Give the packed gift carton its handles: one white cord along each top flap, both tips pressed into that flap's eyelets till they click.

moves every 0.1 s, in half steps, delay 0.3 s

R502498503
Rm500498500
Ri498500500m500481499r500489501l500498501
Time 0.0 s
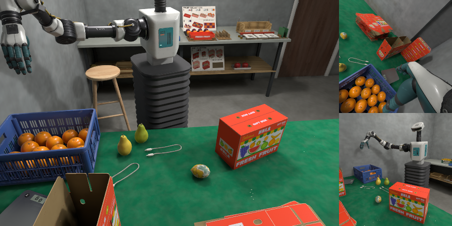C533 R372578451500600500540500408096t515488623i521606624m504606625r487607622l472604602e375571540

Ri496500500m500456485r500458494l502476507
Ri495500500m502445462r502437467l506446496
Rm502459456r503449447l507439468
Ri498500500m502482469r502477457l505461455
Rl501489465
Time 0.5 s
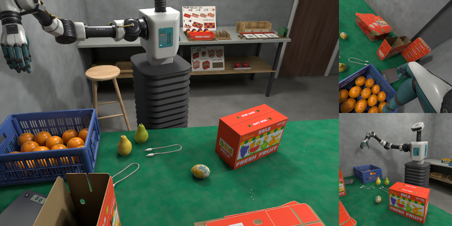C533 R372578451500600500540500408081t515488623i517606624m504561609r488563614l474577609e375571540

Rm500499494r500500496l500501484
Rt500501500i500499500m500500495r500500495
R503502508502494503500t500512501i500489501l501500497
R501510516507488510500t500514501i500488501e497482509
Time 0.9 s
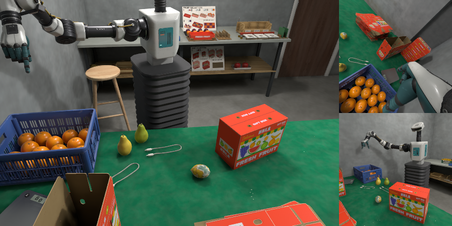C533 R372578451500600500540500408072t515488623i516605624m506543579r490540571l478538564e375571540

R499516524511478517500t500513499i499485495e497456517
R502520532516466520500t500511493i500486488e501440519
R506520534519456525500t501513485i501487483
R517520532522448526500t500511485i501490488
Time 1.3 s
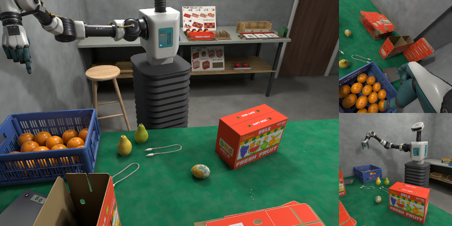C533 R371581454493600505548507412051t515502624i515591624m506544574r490540567l479539560e375566542

R526518528524448522500t501511489i501490494
R532516519521452517500t501510495i501490499
R532514512518460512500i501495500
R527510508514470507500t500503499i500496500
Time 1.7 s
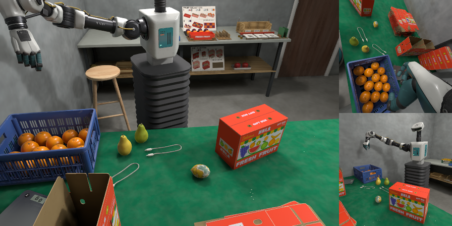C533 R372585460474596513569528434030t516515610i516576608m506544574r490540566l479539560e377554544

R519504504508482504500i500498500
R509500503504492502500
Rt500503500
Rt501500500i500498499
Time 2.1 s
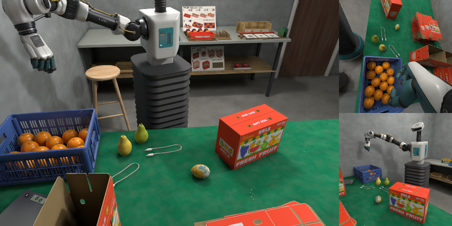C533 R378588462462591516581542459018t517523606i517568608m506544574r490540566l479539560e384541540

Rt501505499i501494498m500500499r500501498l500501498
Rt500501500i500498500m501500500r500501500l500500499
Rt500506498i501495498m500500498r500501498l500500498
R505494504t500500501i500503501m500500501r500500501l500500501
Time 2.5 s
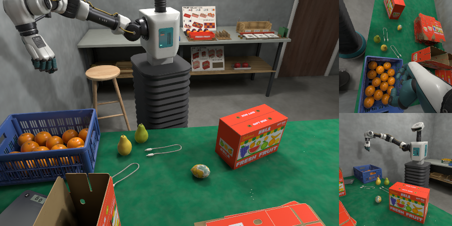C533 R378588462461591517582542461015t517525606i517566607m506543574r490540566l479539560e385541539

R506494506
hold
hold
hold
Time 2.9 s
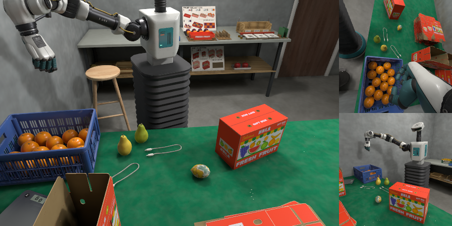C533 R378588462461591516582542460012t517528606i518566607m506543574r490540566l478539559e385541540

B500500501
B500500510
B500500525
B500500541
B500500554
B500500564
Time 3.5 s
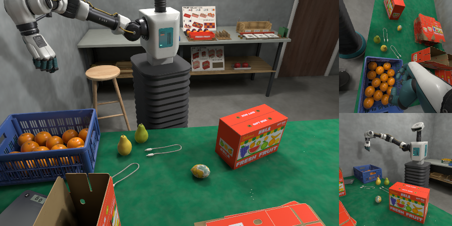C533 R381588460461591516583542462013t517527607i518567608m506543574r490540566l478539560e387541536

B500500567
B500500567
B500500562
B500500552
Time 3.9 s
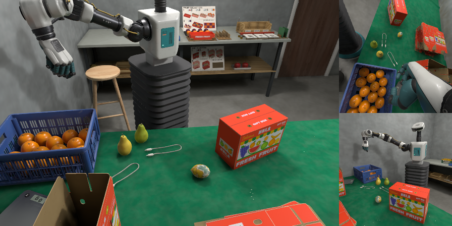C533 R402588446459591510587542474013t517527607i518567608m506543574r490540566l478539560e396541524

B500500539
B500500522
hold
hold
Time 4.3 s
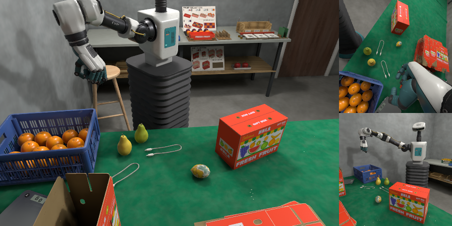C533 R432588433458591502590542491013t517527607i518567608m506543574r490540566l478539560e411541508

hold
hold
hold
hold
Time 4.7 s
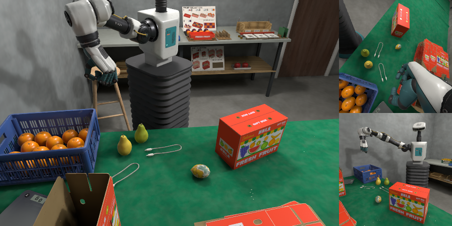C533 R438588431458591501590542494013t517527607i518567608m506543574r490540566l478539560e415541505

R502502503
R502512503e502518496
R501524502e502532496
R502534503e501546494
R501538502e497554495
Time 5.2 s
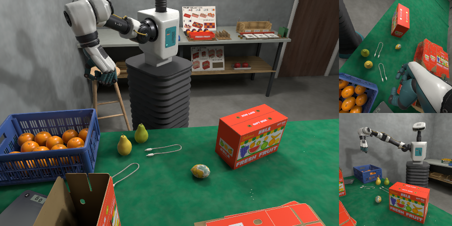C533 R438588431458591501591542494013t517527607i518567608m506543574r490540566l478539560e414542505

R501550504501500502500e493566493
R501548504e494566492
R502544503e496564493
R502540503e497562492
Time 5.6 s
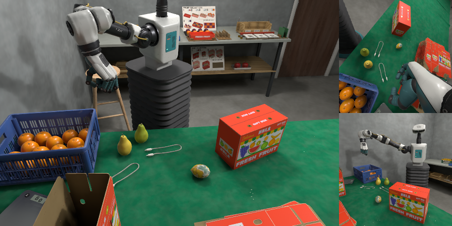C533 R438596430458591501591542494013t517527607i518567608m506543574r490540566l478539560e414550504

R501538504e497564492
R501540504e496568491
R501538504e498566489
R499534503e499562491
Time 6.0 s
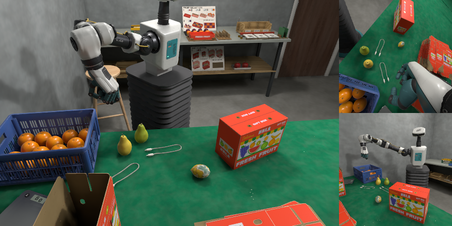C533 R439606430457590501590543494013t517527607i518567608m506543574r490540566l478539560e412564503

R501536504e501564490
R501540504e498580487
R501540504e500584486
R501540504e503586483
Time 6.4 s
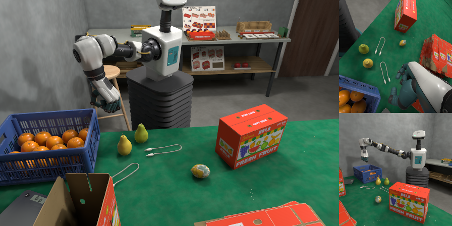C533 R439616430457590501590543495013t517527607i518567608m506543574r490540566l478539560e411582500

R499542506e509604477
R499544506e518626466
R499542503e524610467
R503548501502500503500e520580477
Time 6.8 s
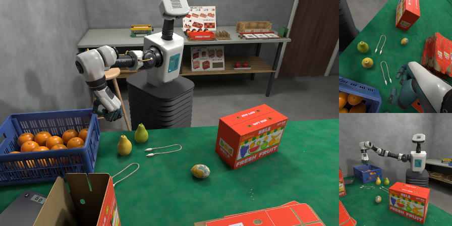C533 R439626430457590501590543494013t517527607i518567608m506543574r490540566l478539560e412602497

R507562500504500507500e517564482
R511568498504500507500e516558484
R509558496503500505500e512546489
R506542498502500503500e507530496
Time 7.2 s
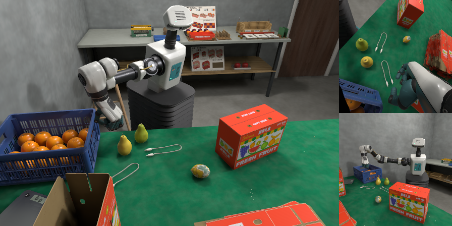C533 R439637429456590502590544495013t517527607i518567608m506543574r490540566l478539560e416622491

R504526502e506518494
Re504508495
R499498506500500500500e501502494
hold
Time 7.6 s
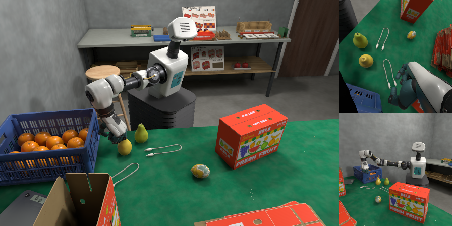C533 R441649428453588505588547497013t517527607i518567608m506543574r490540566l478539560e418629490

hold
hold
R498502504501494502500
R497504507502484506500
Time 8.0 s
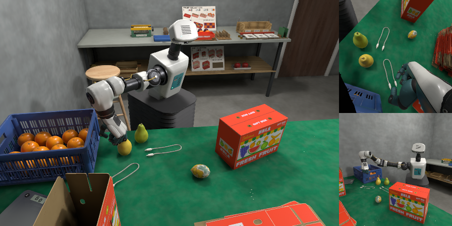C533 R441648428453588505588547497013t517527607i518567608m506543574r490540566l478539560e418629490

R497506509506472513500
R499508510509460518500
R508510509511448519500
R516516506512440518500
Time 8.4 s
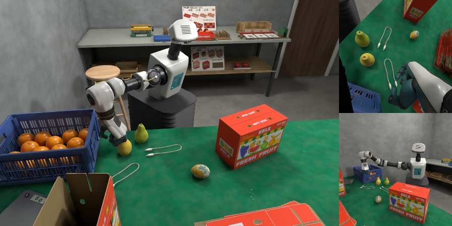C533 R441650428450587502586550505013t517527607i518567608m506543574r490540566l478539560e417623492

R521522503517438518500
R522526500519438518500
R519528499521436517500
R516530499522436514500
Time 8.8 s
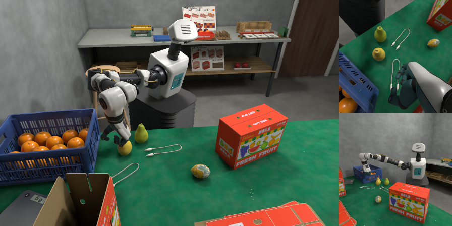C533 R442652428440579490572559536013t517527607i518567608m506543574r490540566l478539560e421611492

R509530496523438513500
R504530495524438515500
R498528494523438513500
R494526492525438512500
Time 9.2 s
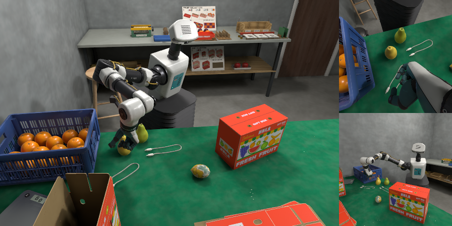C533 R446659427439574473538558572013t517527607i518567608m506543574r490540566l478539560e432601490

R491522489528440513500
R488520489529440514500
R489518491531440513500
R491518494533442514500
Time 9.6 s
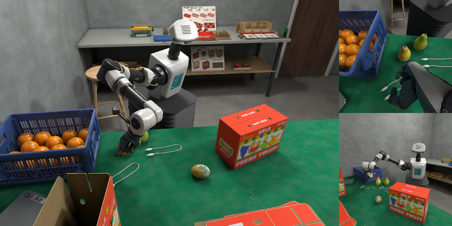C533 R446666424448575459489541590013t517527607i518567608m506543574r490540566l478539560e438601486

R494516494533444514500
R495522496532448515500
R496538498524462510500
R499554498514478507500
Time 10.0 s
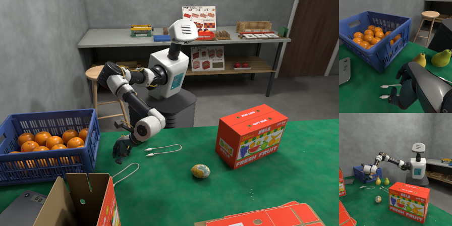C533 R444670421458580457452520585013t517527607i518567608m506543574r490540566l478539560e438604484

R498548501507490503500
R499530503
R499512506
hold
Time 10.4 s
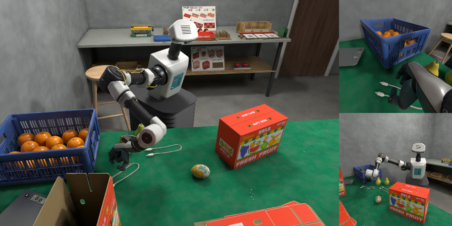C533 R444681420463585461427500569013t517527607i518567608m506543574r490540566l478539560e439608481

R501496504500500500500
hold
hold
hold
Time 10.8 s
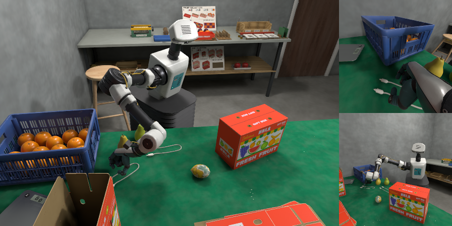C533 R444684420464585461427500568013t517527607i518567608m506543574r490540566l478539560e440609481

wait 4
R487508499
R476522497
R468536495
R467540493
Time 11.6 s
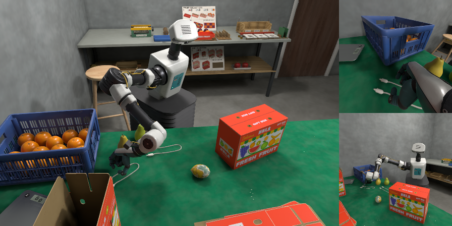C533 R444684420464585461427500568013t517527607i518567608m506543574r490540566l478539560e439610481

R475536495
R484528498
R494516502
R497508502
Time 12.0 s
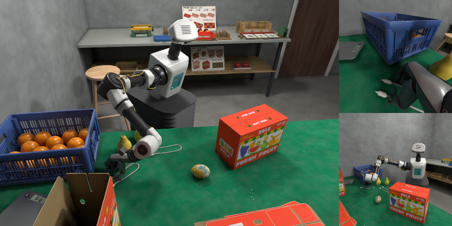C533 R438691418464585461427500568013t517527607i518567608m506543574r490540566l478539560e437615480

R498508504
Ri499500500
R497506502502502499500
hold
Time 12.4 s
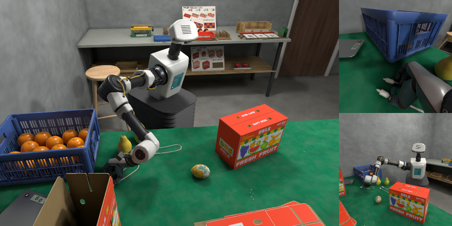C533 R436696418464585461427500568013t518527606i518567607m506543574r490540566l478539560e437616479

Rt499500501
R497506502t499505501i500495501
R491500494t500506500i500498500
R484494487t501510497i502491497m500500497r500500497l501500498
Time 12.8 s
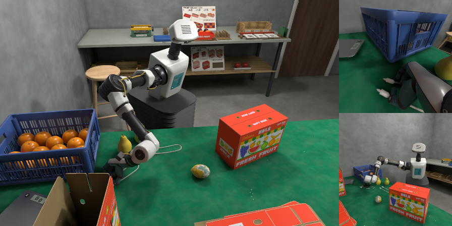C533 R436696417464585461427500568013t518527606i517567607m506543574r490540566l478539560e438616479

R484494487t502516493i503486492
R490496492t502515492i503485492m500500497r500500497l501500497
R497498499t501511495i502489495m500500497r500500497l501500497
Rt501509496i501491497m500500497r500500497
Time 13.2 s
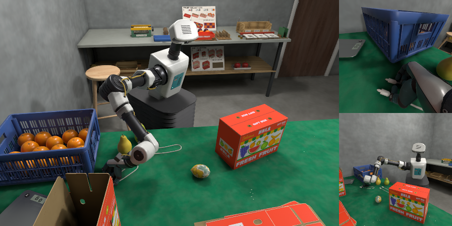C533 R434696415464585462427500568002t518535604i519561606m506543573r490540565l479539559e439616479

R498498504t501511494i501489495m500500497r500500497l500500498
Rt501514492i501486493m500500497r500500497l500500498
Rt501515492i502485492m500500497l500500498
Ri501484492m500500497r500501497l500501498
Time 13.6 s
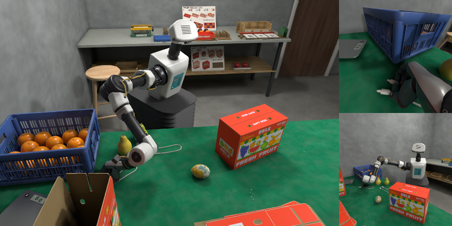C533 R434696414464585462427500569000t519537605i519559606m506543569r490540561l479539555e440616478

Rt501516491m500500497l500501498
Rm500501498
hold
Rt502514492i501485491m500501499r500501499l500501499
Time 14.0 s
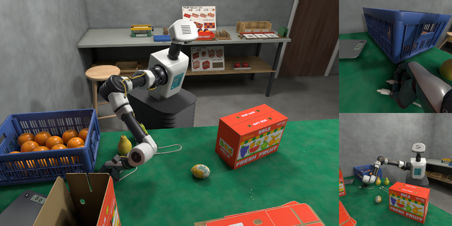C533 R433695414464585462427500568000t518537605i522559607m506543565r490540558l479540553e440616479

R501498504t501513493i500486492
R502490503i501487492
R501474502t501512494r499501499
R503446501497500499500t502511494i496490494
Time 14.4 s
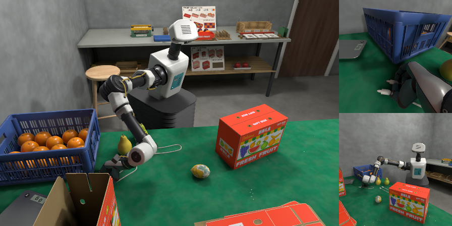C533 R433695414464585461427500568000t518538605i520559608m506544563r490541557l478541552e440616479

R509420503495502496500t502506497i492495497m500501499r500501499l500501499
R522392507490510485500t502504498i493497498r500501499
R534374511482518473500i498495497
R547384517476526461500
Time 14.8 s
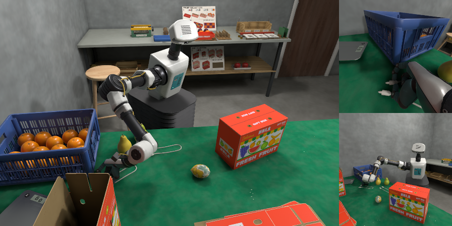C533 R434688414464585461427501569000t516537606i523558608m506545563r490542556l478542551e436614481

R558400522471532450500t502505498i501494497l501499501
R564414524470536445500t501506497
R567418528474538443500i501493496m500499501
R567414535480538441500
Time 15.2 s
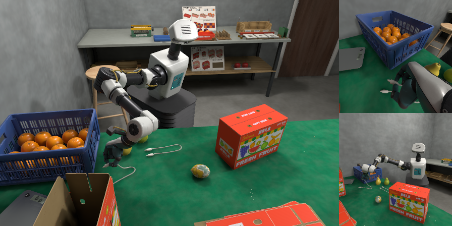C533 R442667415475585454438522575000t516537606i518559608m506546562r490543555l478543550e431608486

R567410542483538439500t501507496
R565404550488538438500
R561398558494536437500
R552402559500530442500t501508496i502492496
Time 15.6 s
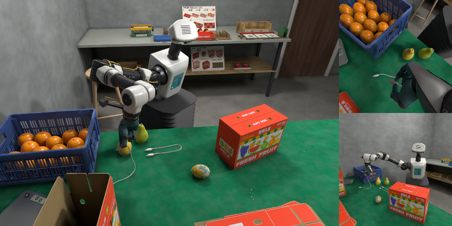C533 R458647421498581441482558580000t517537606i518558608m506545563r490543555l478542551e423601497

R542414556503524450500
R530434545503518462500
R519454533502512474500
R511476519502506484500
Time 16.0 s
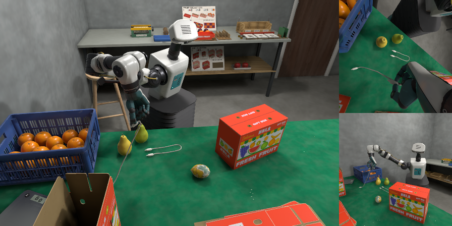C533 R469628431514576436522560576000t517537606i518558608m506545563r490543555l478542551e418598504

R506490508t500505497i500495497
Rt500503498i500497498r500500501
Rm500500501l500500501
Rm500500502r500499502
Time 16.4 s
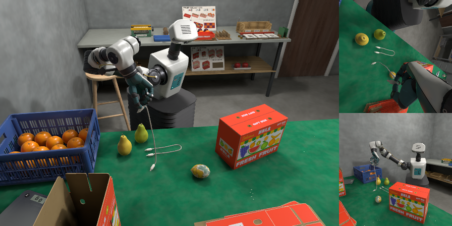C533 R474618438523573435542552574000t517537606i519558608m506545563r490543555l478542551e414599509

Ri500496498
R498492504t500504498i500495497
R498480504m500500499r500501499e497488499
R497464507e495466503
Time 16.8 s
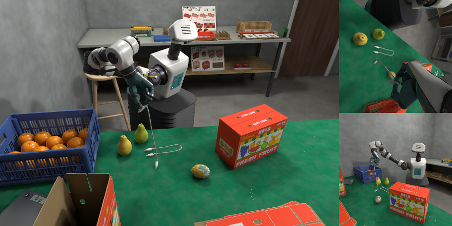C533 R475618438523573436542552574000t516537606i519559608m506545564r490542557l478542552e414599509

R497448507497500499500l500500499e494446506
R499444506e501430512
R501444504e506426513
R501452502e504436507
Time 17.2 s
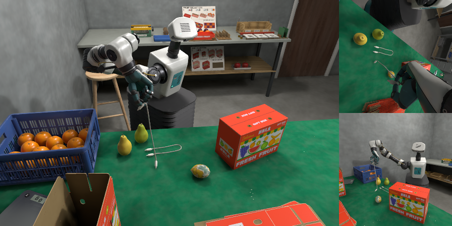C533 R474613438524572435542552574000t516536606i518558608m506545564r490543557l478542552e413591511

R501456502e501444504
R501458502e499448503
R501458502e501448502
R501458502e504446502
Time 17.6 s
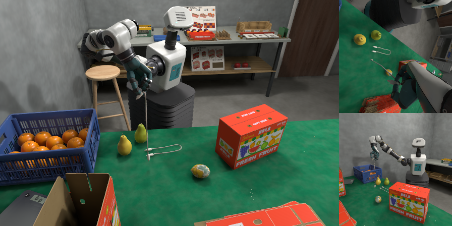C533 R474602439524572435542553574000t516536606i518558608m506545564r490543556l478542551e414575514

R504462502e503450501
R503468501500500500500e501454497
R503476501e496466493
R503492501501500502500
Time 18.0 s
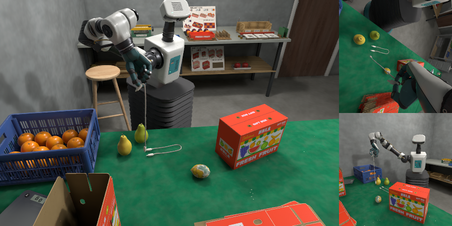C533 R474594438524572435542553574000t516536606i518558608m506545564r490543556l478542551e415563515

hold
R501500502500500500500
hold
R501494504
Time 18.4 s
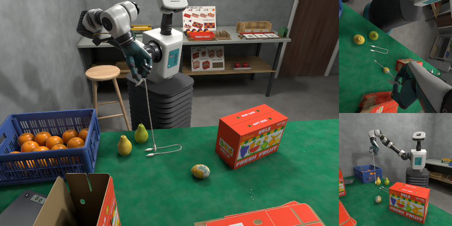C533 R474591438523573436542552574000t516536606i518558608m506545564r490543556l478542551e415557514

hold
hold
hold
hold
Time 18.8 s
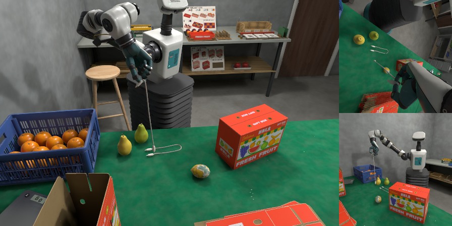C533 R474591438523573435542552574000t516536606i518558608m506545564r490543556l478542551e415558515

hold
hold
hold
hold
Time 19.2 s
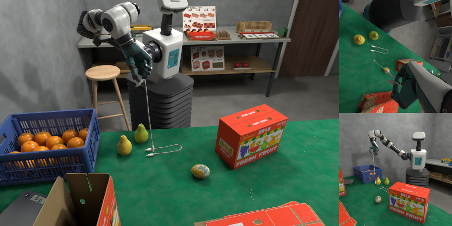C533 R474591438523573435542552574000t516536606i518558608m506545564r490543556l478542551e415558515

hold
hold
hold
hold
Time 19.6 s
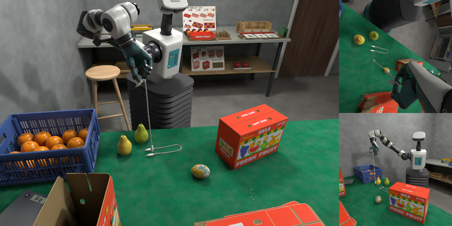C533 R474591438523573435542552574000t516536606i518558608m506545564r490543556l478542551e415558515

hold
hold
hold
hold
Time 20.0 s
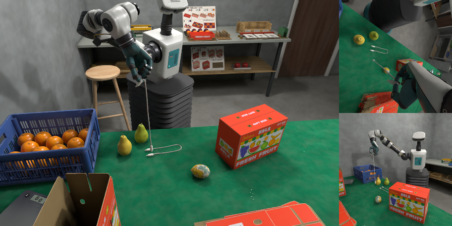C533 R474591438523573435542552574000t516536606i518558608m506545564r490543556l478542551e415558515

hold
hold
R491502482499502491500
R481510460497506481500
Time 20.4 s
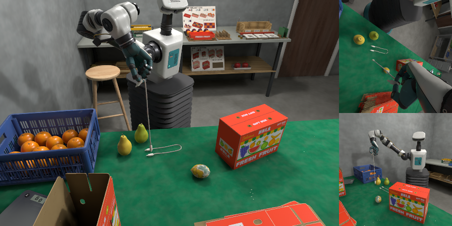C533 R474591438523573435542552574000t516536606i518558608m506545564r490543556l478542551e415558515

R472526437496510469500
R475540423497512463500t500505498i501494497m500500499r500500499
R492556416499514460500t500506497i501493496
R511564420502512460500t501507497i502492496
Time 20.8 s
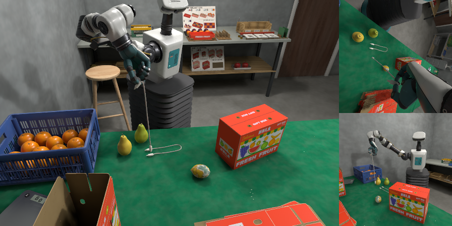C533 R472593432528569434549549572000t516536606i518558608m506545564r490543556l478542551e410570509

R525556440504508471500t501508496i502491495e519514478
R530540463502506482500t501509496
R531528474502506484500t501510495i501490494
R532530476504504485500
